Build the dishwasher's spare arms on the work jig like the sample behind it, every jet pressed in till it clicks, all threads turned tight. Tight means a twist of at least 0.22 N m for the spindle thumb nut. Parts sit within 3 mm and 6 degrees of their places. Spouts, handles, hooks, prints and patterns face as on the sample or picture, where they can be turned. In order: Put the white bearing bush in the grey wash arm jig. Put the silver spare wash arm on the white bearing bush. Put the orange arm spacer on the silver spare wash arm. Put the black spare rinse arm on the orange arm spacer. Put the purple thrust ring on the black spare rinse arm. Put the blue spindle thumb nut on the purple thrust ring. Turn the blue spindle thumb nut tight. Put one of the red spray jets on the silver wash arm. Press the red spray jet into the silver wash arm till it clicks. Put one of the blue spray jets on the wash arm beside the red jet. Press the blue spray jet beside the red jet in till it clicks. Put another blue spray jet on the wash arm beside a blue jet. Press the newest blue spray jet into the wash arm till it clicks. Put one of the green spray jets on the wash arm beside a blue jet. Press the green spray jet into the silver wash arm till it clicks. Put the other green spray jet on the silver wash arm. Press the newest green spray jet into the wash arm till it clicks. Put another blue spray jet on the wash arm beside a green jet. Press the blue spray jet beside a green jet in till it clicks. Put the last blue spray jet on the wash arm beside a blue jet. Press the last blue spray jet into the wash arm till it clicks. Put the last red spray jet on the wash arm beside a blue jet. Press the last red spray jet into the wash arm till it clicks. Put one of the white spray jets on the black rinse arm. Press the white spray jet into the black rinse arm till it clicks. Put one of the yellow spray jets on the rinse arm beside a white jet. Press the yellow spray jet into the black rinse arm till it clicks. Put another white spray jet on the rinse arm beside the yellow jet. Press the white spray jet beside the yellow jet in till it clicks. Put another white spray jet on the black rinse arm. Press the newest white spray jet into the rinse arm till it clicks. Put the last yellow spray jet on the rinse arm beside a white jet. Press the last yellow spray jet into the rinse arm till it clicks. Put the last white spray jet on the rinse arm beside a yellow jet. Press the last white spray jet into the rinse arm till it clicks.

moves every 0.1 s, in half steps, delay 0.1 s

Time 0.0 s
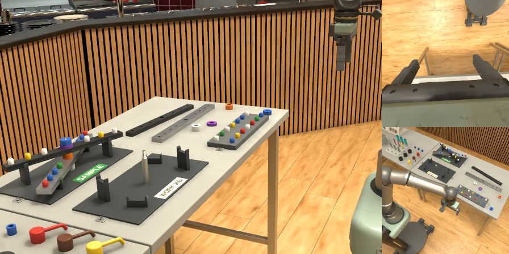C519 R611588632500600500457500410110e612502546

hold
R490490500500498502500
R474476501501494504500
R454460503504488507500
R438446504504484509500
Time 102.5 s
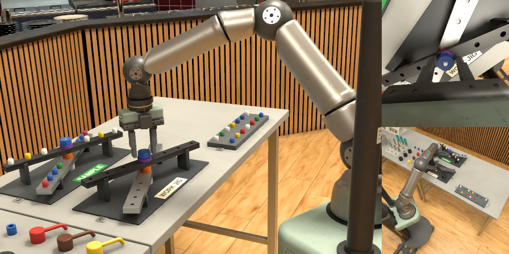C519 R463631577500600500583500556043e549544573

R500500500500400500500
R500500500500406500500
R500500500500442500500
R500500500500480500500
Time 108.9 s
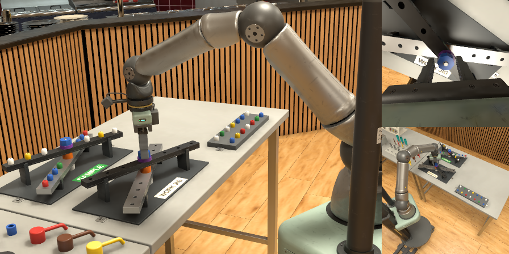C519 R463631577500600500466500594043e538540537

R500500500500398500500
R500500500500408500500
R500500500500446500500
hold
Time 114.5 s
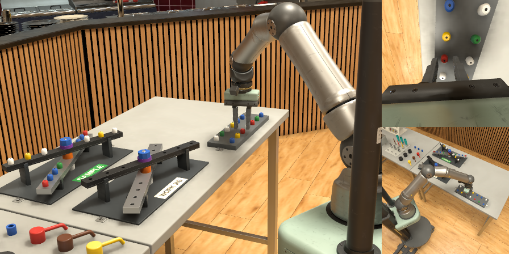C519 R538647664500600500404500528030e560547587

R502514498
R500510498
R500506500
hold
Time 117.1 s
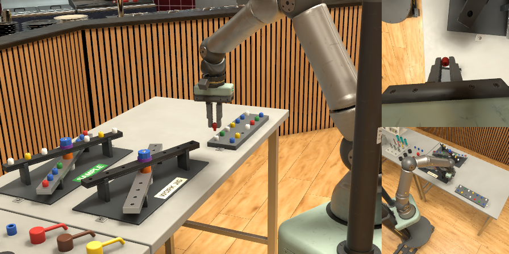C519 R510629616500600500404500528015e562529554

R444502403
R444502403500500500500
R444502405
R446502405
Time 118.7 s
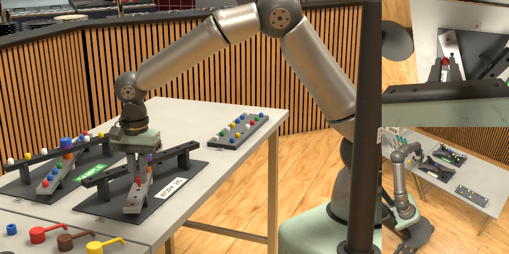C519 R461635531500600500404500528015e543536528

R488542480
R497528496
R500510498
hold
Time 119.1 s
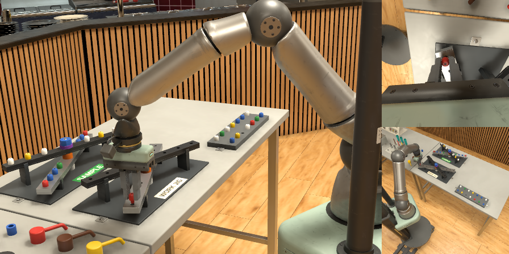C519 R460640529500600500404500528015e540538526

hold
R498500502
R496502503
R498506502
R500508502
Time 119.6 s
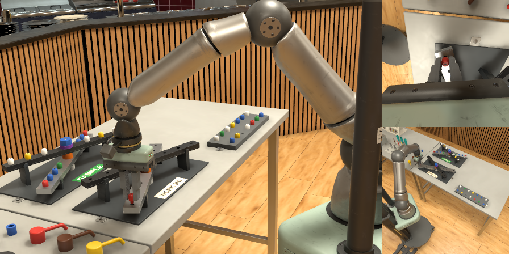C519 R459640530500600500404500528015e539539527

R500508500
R500508500
R500506500
hold
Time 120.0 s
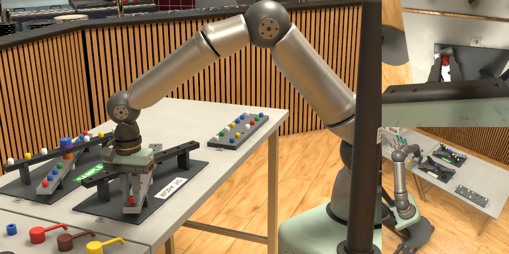C519 R460642530500600500404500528015e539539527

hold
R500502500
R500504500500500500510
R500504500
hold
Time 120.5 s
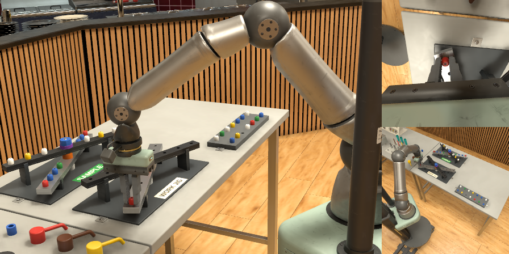C519 R460643530500600500404500528025e538539527

hold
R500498500
R500490500
R500482500
R500482500
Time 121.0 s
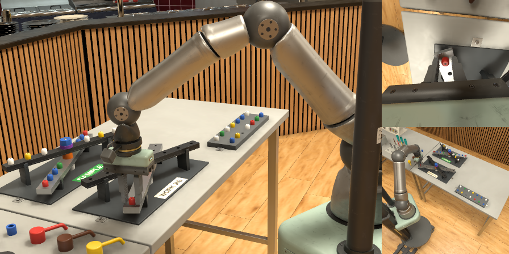C519 R460641530500600500404500528025e539539527

R500486500
hold
R500498500
R500500500500500500475
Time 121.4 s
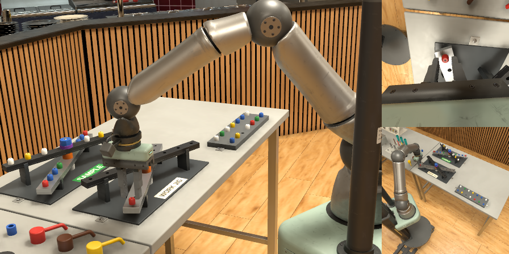C519 R460639530500600500404500528025e540538527

hold
R500502500
hold
R500504500
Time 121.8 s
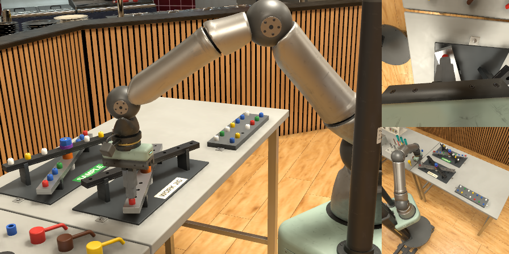C519 R460639530500600500404500528000e540538527

R500510500
R500516500
R500522500
R500528500
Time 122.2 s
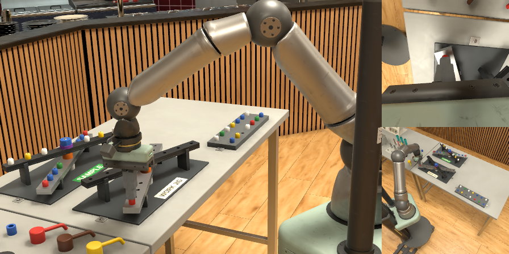C519 R459639530499600500404499528000e539538527

R500532500
R500534500
R500534500
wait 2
R500516500
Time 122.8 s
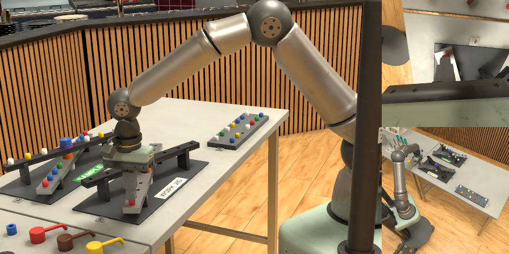C519 R459640529499600500404499528000e539539527

R500496500
R500478500
R503462505500500500530
R518472529
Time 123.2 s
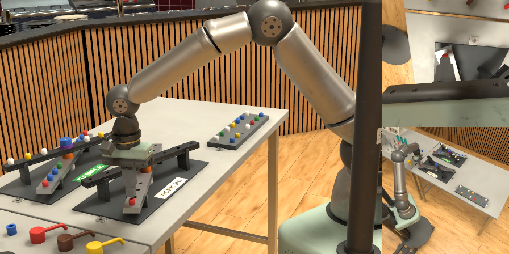C519 R460635530500600500404500528018e541537527

R532488557
R544496577
R550498586
R554498589
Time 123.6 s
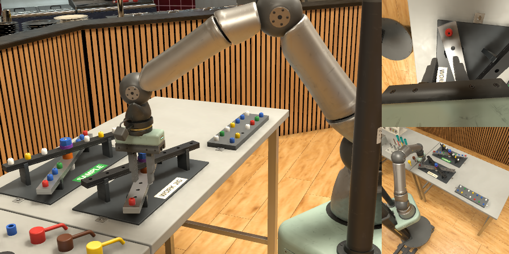C519 R469634546500600500404500528030e548533533

R552498588
R552496590
R552496590
R554498589
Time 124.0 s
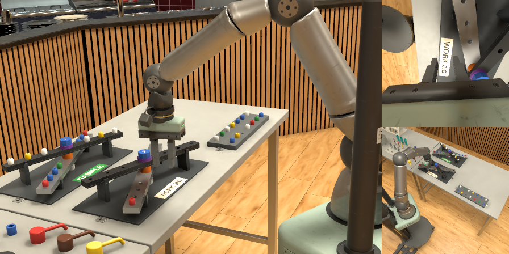C519 R481633566500600500404500528030e555529539

R552498588
R552498590
R552498590
R552498590
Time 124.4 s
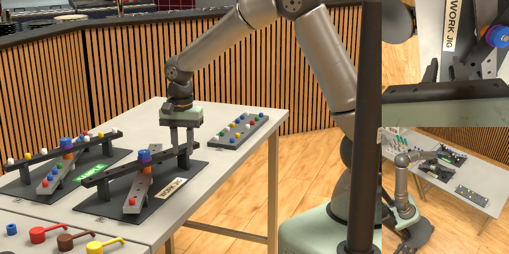C519 R493632585500600500404500528030e559528545

R552496590
R552496590
R552498588
R552498590
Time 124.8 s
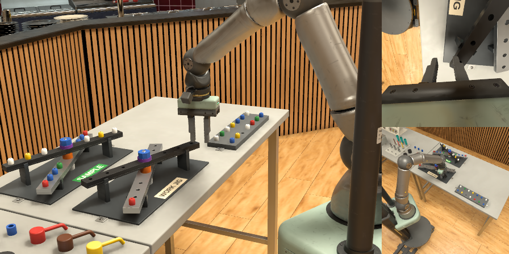C519 R506632608500600500404500528030e562528551

R552498590
R552498590e496510531
R552498590
R552500588
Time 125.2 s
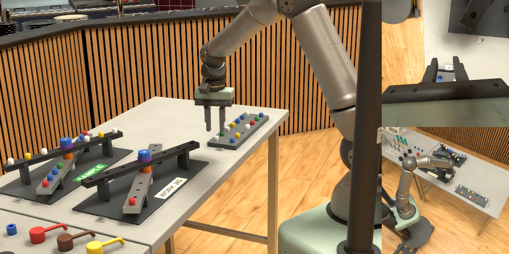C519 R518631628500600500404500528030e562531559

R550506586
R543528575
R534550558
R519554535
